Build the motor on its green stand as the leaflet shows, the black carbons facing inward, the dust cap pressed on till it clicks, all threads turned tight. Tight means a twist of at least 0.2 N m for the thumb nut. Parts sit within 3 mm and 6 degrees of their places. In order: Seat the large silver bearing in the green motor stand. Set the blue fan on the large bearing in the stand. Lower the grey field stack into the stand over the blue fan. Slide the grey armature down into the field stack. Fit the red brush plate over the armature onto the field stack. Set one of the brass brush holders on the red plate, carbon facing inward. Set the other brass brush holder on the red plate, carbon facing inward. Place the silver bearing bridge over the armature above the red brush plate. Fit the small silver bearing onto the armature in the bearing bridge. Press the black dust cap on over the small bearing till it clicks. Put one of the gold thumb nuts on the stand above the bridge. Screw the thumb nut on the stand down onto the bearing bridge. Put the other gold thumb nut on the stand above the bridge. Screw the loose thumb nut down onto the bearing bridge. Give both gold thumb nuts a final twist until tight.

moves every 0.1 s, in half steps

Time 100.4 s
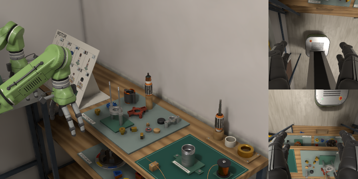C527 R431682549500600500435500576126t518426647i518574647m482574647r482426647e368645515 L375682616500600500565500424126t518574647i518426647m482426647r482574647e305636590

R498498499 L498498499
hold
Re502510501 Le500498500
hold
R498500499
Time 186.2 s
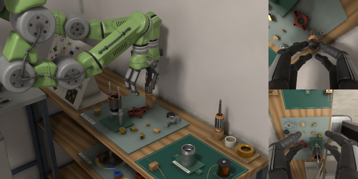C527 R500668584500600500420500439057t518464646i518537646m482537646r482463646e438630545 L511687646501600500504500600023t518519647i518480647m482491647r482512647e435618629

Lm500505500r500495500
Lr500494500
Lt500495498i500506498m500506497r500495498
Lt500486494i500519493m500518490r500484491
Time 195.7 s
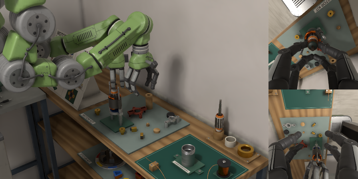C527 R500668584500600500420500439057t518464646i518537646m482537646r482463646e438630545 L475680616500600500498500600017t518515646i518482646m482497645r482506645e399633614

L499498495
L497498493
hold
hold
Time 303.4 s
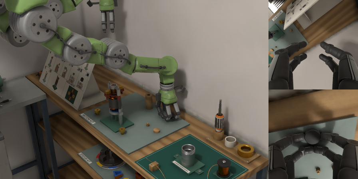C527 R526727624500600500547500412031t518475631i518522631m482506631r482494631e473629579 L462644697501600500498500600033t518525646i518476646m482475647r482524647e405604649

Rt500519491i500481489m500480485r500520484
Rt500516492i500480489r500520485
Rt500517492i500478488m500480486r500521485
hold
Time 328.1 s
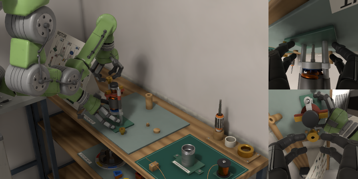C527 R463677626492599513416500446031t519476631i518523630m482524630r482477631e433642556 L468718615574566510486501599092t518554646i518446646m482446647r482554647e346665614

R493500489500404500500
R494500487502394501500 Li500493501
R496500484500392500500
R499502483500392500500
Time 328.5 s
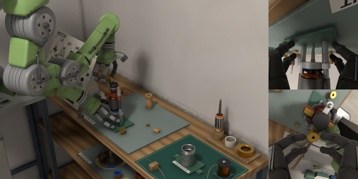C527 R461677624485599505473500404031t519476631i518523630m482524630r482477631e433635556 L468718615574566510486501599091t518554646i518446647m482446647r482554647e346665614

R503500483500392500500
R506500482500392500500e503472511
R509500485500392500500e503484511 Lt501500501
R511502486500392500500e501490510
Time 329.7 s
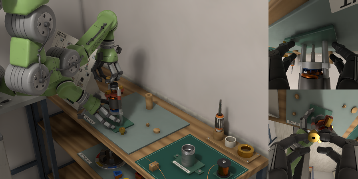C527 R462677619490599488577500436022t519482631i518520631m482516630r482485631e433628559 L468718615574566510486500599091t519554647i518446647m482446647r482554647e346665614

R494500510500612500500t500509494i500481490m500485491r500516490e503528495 Le502500501
R495500513499612502500t500514491i500477486m500480487r500520486e500516493 Li500492500
R498500515499610502500t500513492i500479488m500487492r500513492e499514490 Le502500501
R500500516500610500500t500513493i500479489m500490496r500510496e495518488 Lt501501500e502498501
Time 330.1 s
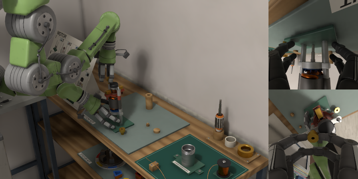C527 R461677622484599498508500400019t519483630i518518630m482507625r482495624e434633558 L468718615574566511486500599092t519554647i518446646m482446647r482554647e346664614

R504500516500612500500t500511495i500482492m500493498r500507498e495528488 Le502496501
R507500516502612501500t500509496i500485493m500496499r500504499e497518493 Le502506501
R511500513502612501500t500507497i500488495m500499500r500501500
R512500512500612500500t500505498i500490496m500501501r500499501
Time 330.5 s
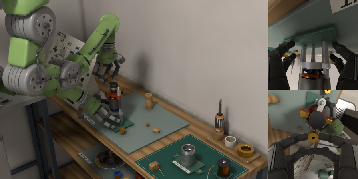C527 R462677625488599511434500425019t519483631i518518631m482507627r482495626e433638555 L468718615574566510486500599092t518554647i518446646m482446647r482554647e346665614

R514502511500612500500t500504498i500492497m500503501r500497502
R516502507500612500500t499503499i500494498m500503502r500497502
R517502503500610500500i500495498m500503502r500497502 Li500491500
R518502501500610500500t500502499m500503501r500497501 Lt501500500
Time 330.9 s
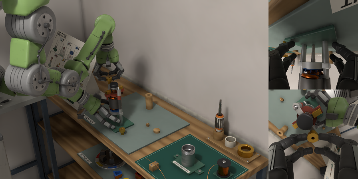C527 R465677627499599516400500495020t518482631i518518631m482510629r482492628e432645555 L468718615574566510486500599092t518554647i518446646m482446647r482554647e346665614

R517502499499612502500i500496498m500503501r500497501
R517502494499612502500
R517502491498612499500i500496499
R516502489498612499500e497498510
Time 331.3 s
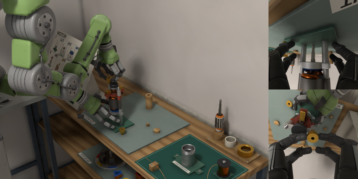C527 R468677626511599512427500568020t519481631i518518631m482512630r482489629e431648556 L468718615574566510486501599092t518554647i518446646m482446647r482554647e346665614

R513500487500612500500i500495498e499488509 Li500491500
R509502485500612500500t500504499m500499500r500501500e498474503 Le502504501
R507502484500612500500t500505498m500498499e498464503 Li500491500e499508502
R504502481499610502500i500495498r500502499e500458504 Lt501501500e502508501
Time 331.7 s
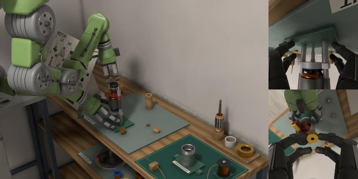C527 R470677622516599500499500600019t519482631i518517631m482512629r482489629e431644557 L468718615575566510486501599092t518554647i518446646m482446647r482554647e346665614

R501500482499610502500t500504498e501456505 Le502504501
R498500485500612500500t500503499m500501500r500501500e503456507 Le502506501
R495502485500612500500t500502499i500495498r500499501e503462507 Le501504503
R492502486500612500500i500496498m500502501r500498501e507476509
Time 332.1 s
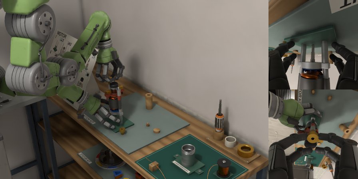C527 R468677619511599488571500571020t519482631i518518631m482512629r482490629e431635558 L468718615574566510486501599092t518553646i518446646m482446647r482554647e346665614

R493500489500586500500
R497500493500544500500
R502502497502512501500 Lt502502500
hold
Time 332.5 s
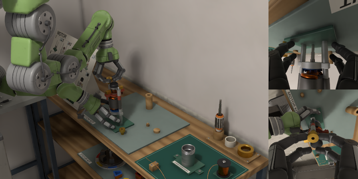C527 R467677618506599485593500538020t519482631i518518631m482513630r482489630e432634560 L468718615574566510486501599092t518553646i518446646m482446647r482554647e346665614

hold
Ri501495498m500499500r500501500
Rt500501499i500497499 Lt501502500
Rt500500501i500499500m500501500r500499500
Rt500499500i500501500 Lt501503500
Rt500498500i500502500m500503500r500497500
Rt500497500i500503500m500503500r500497500
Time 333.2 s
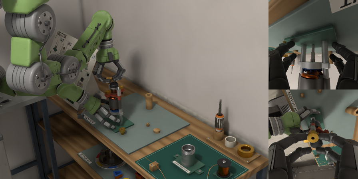C527 R467677618506599485593500538023t519481631i518519631m482513630r482488630e432634559 L468718615574566510486501599092t518554646i518446647m482446647r482554647e346665614

Rt500497500i500503500m500504500r500496500
Rt500495499i500506499m500508500r500490500
Rt500497499i500503499
Rm500506501r500493501
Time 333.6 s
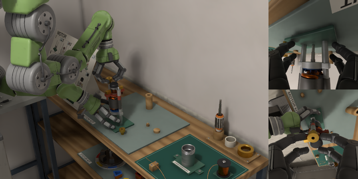C527 R467677618506599486592500538032t519476631i518524631m482520630r482480630e432634559 L468718615574566510486501599092t518554646i518446647m482446647r482554647e346665614

Rt500501500
Ri500499500
hold
R506500501500476500500
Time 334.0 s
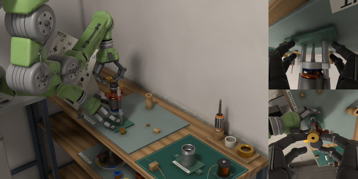C527 R467677618506599486592500539031t519477631i518524630m482523631r482477631e432634559 L468718615574566510486501599092t518554646i518446647m482446647r482554647e346665614

R511500504500434500500 Lt502502501
R515502506500402500500
R514502511500392500500
R513500513500390500500e491496480 Le502504501
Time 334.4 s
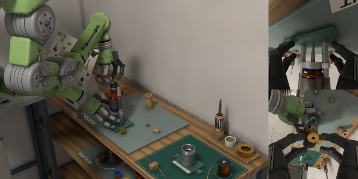C527 R470677620514599493546500589031t519477631i518523630m482523631r482477631e431635557 L468718615574566511486500599091t519554647i518446647m482446647r482554647e346665614

R510500515500390500500e491494480 Lt501503500
R505502515500390500500e492502482
R501502517500390500500e495508485 Lt501503499
R500500516502388501500e497506486
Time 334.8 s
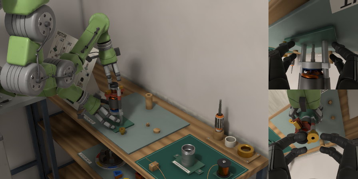C527 R470677624515599505469500595031t519477631i518523630m482523631r482477631e429635554 L468718615574566511485500599091t518554647i518446647m482446647r482554647e346666614

R496500514502388501500e500510488 Li500490499e502500501
R494500510500390500500
R489502510500390500500e503504495
R489502507500390500500e504502498 Le503498502
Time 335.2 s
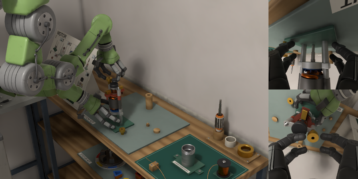C527 R467677626507599514410500544031t519477631i518523630m482523631r482477631e429636552 L468718615574566510486501599092t518554647i518446646m482446647r482554647e346666614

R488500505500388500500e506504501
R487500502500388500500e509498505
R487504499500388500500e509498508
R489500496500390500500e508488507 Le502502501
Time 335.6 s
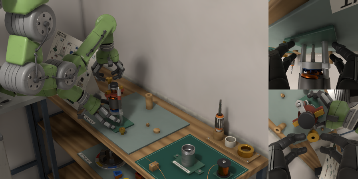C527 R464677627495599515406500466031t519477631i518523630m482523631r482477631e431636553 L468718615574566510486501599092t518554647i518446646m482446647r482554647e346665614

R489502491500390500500e508488510
R491500488500388500500e511490513 Lt502503500
R492502486500388500500e509488512 Li500490500e502502501
R495500485500390500500e508484514
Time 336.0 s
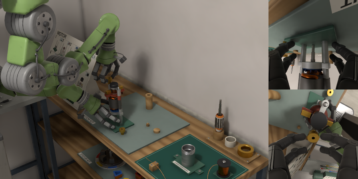C527 R461677624486599506459500409031t519477631i518523630m482523631r482477631e432633555 L468718615574566510486500599092t519554647i518446646m482446647r482554647e346665614

R499502483500388500500e506480513 Le502500501
R503500483500388500500e506482513
R506502482499388502500e503484514 Le502502501
R506500485500388500500e502484513 Le502504501
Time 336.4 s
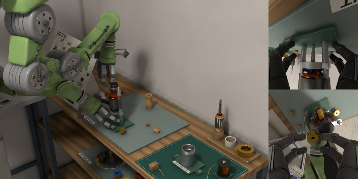C527 R461677620485599494537500407031t519477631i518523630m482523631r482477631e434629558 L468718615574566510486500599092t519554647i518446647m482446647r482554647e346665614

R511502486500388500500e499488509
R514502488500388500500t499505500i500495500m500495500r500505500e499488506 Le502502501
R516500489500388500500e497484505 Lt501503500e502504501
R514500492500412500500i500495500m500495500r500505500e496490500
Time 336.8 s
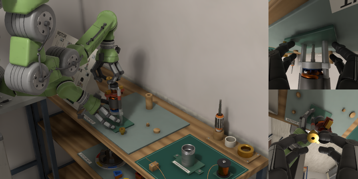C527 R463677618494599486592500461023t518481631i518520630m482519631r482481631e433627559 L468718615574566510486500599092t519554647i518446647m482446647r482554647e346665614

R509500496499456502500t500503500i500495500m500495500r500505500 Li500489499
R502502501499512502500t500500498i500496498m500496498r500504498
R493502503500566500500t500506496i500488494m500489494r500511494
R491502507500598500500t500511493i500481488m500483489r500517489
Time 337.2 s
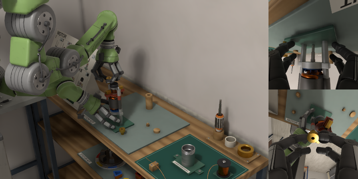C527 R463677618491599487583500444019t518482629i518517629m482511627r482489627e433627559 L468718615574566510486500599092t518554647i518446647m482446647r482554647e346665614

R489500510502610501500t500512493i500480487m500483489r500517489
R492500514502612501500t500515493i500478488m500487493r500513493e501524494
R495500516500610500500m500489496r500511496e499512490
R498500515500610500500t501513494i500480490m500491497r500509497e499512490 Le502502501
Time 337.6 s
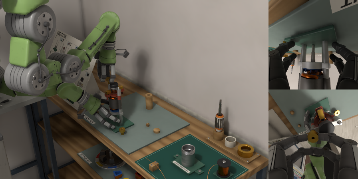C527 R461677621485599497518500402018t517483630i518517630m482506626r482494626e434632558 L468718615574566510486500599092t518554647i518446647m482446647r482554647e346666614

R502500515500612500500t501510495i500483492m500494498r500506498e495518488
R505502515499612502500t501507496i500486494m500497499r500502499e497528489 Le503496502
R508502514499612502500t500505497i500489495m500501500r500499500e497538493 Le503496502
R512502514500612500500t500504498i500492497m500502501r500498501e497542493 Le500496500
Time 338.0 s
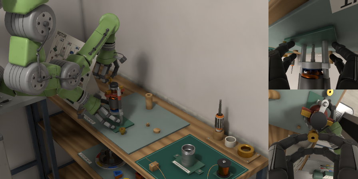C527 R461677625487599509441500419018t518483631i518517631m482507627r482493627e433637556 L468718615574566511486500599092t518554647i518446646m482446647r482554647e346665614

R513502513500612500500t500503498i500493497m500504501r500496501 Lt501504499
R515502509500610500500t500502499i500495498m500504502r500496502
R518502506499612502500m500504502r500496502
R519502504499612502500i500496499m500503502r500497502
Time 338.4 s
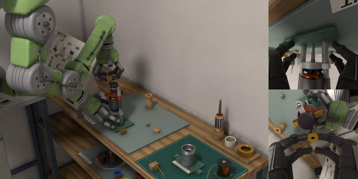C527 R465677627498599516401500486019t518482631i518517631m482511629r482489629e432645555 L468718615574566510486501599092t518554646i518446646m482446647r482554647e346665614

R521502501500612500500t500502499 Lt501503500i500488499
R520502498500612500500i500497499m500502501r500498501
R518502492500610500500
R518502490500610500500i500496498e499504506
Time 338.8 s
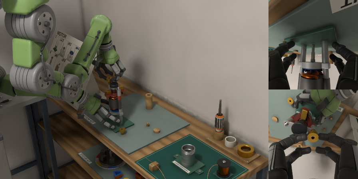C527 R468677626510599513421500561019t518482631i518517631m482513630r482487630e432649556 L468718615574566510486501599092t518554646i518446646m482446647r482554647e346665614

R514502488500610500500t500503499i500494497m500498499r500502499e496488502 Le502500501
R511502486502612501500t500504498i500492496m500496498r500504498e496478502 Le502504501
R509502485502612501500t500505498i500491496m500495497r500505497e496472502 Le502506501
R506502482500612500500e498464503 Lt501504501e502506501
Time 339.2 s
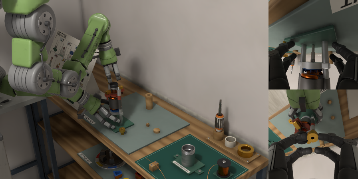C527 R470677623516599502489500599018t518482630i518516630m482509628r482491628e431646557 L468718615574566510486501599092t518554646i518446646m482446647r482554647e346665614

R503500483499610502500m500498499r500502499e500458504 Le503504502
R499500483500610500500i500493497m500500501r500500501e501458505 Le500502500
R496502484500612500500t500504499m500502501r500499501e502458504 Le502502501
R492502486500612500500t500503499i500495498r500497502e501478503 Li500489500e502494501
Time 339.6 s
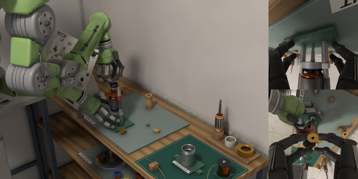C527 R469677619512599490563500577018t518482631i518517631m482509628r482491628e431637558 L468718615574566511485500599092t518553647i518446646m482446647r482554647e346666614

R491502488502612501500t500502499m500503501e507472509 Le502496501
R492502493500586500500i500495498m500503501r500497501 Lt502505499
R498502496500544500500t500501499i500496498
Rr500498501
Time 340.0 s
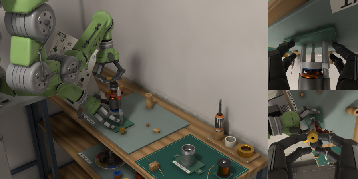C527 R467677618506599485593500538019t518482631i518517631m482512629r482488629e432634559 L468718615574566510486501599092t518554647i518446647m482446647r482554647e346665614

Rr500499500 Li500488499
Rt500503499i500495498
Rr500501499 Lt501504499
Rm500499500
hold
Rt500503499i500494498r500501500
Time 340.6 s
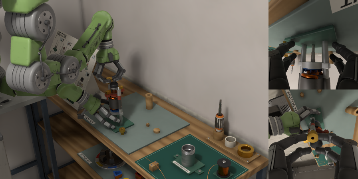C527 R467677618506599485592500538019t518482631i518517631m482512629r482488629e432634559 L468718615575566510486501599092t519554646i518446647m482446647r482554647e346665614

Li500488498
Lt501504500
Ri500495498
Rt500502499i500496498
Rt500501500i500499500 Li500488499
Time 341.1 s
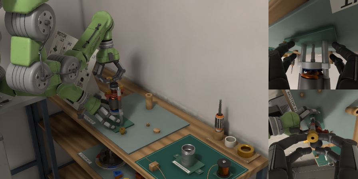C527 R467677618506599485592500538019t518481631i518517631m482512629r482489629e432634559 L468718615574566511486501599092t518554646i518446646m482446647r482554647e346665614

Rt500499500i500501500m500501500r500499500
Rt500499500i500501500m500502500r500498500
Rt500498500i500502500m500503500r500497500
Rt500497500i500502500m500503500r500497500
Rt500494500i500506500m500508501r500492501
Rt500496500m500509501r500491501
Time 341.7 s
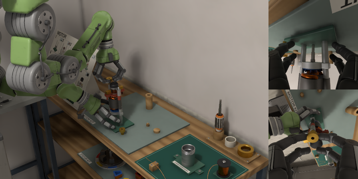C527 R467677618506599485592500538027t518478631i518520631m482516629r482485629e432634559 L468718615574566511486501599092t518554646i518446646m482446647r482554647e346665614

Rt500498500i500503500
Rt500501500m500504501
Rr500498501 Lt501504500
hold
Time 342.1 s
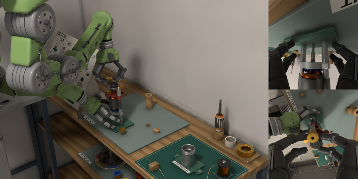C527 R467677618506599485592500538031t518476631i518523631m482523630r482477630e432634559 L468718615574566511486501599092t518554646i518446646m482446647r482554647e346665614

R503502499500494500500
R509502501500456500500m500501500
R515502506500416500500 Lt502504501
R515500509500394500500
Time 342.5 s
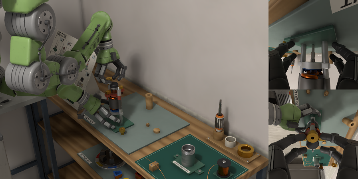C527 R469677619512599489571500571031t518477631i518523631m482523631r482477631e431634558 L468718615574566511485500599092t518553647i518446646m482446647r482554647e346665614

R513500513500388500500 Li500488500
R510502515500388500500e491496480 Lt502505500e502502501
R507502516500390500500
R502502515500390500500 Lt501505499
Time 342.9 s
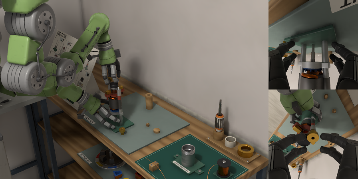C527 R470677622516599500498500600031t518477631i518523631m482524631r482477631e430634555 L468718615574566511486500599091t519554648i518446647m482446647r482554647e346665614

R500500516500390500500 Li500488499
R498500515500390500500e498504487
R497502512500390500500e501512491 Lt501505499e502502501
R494502510500388500500e501510494 Li500488498
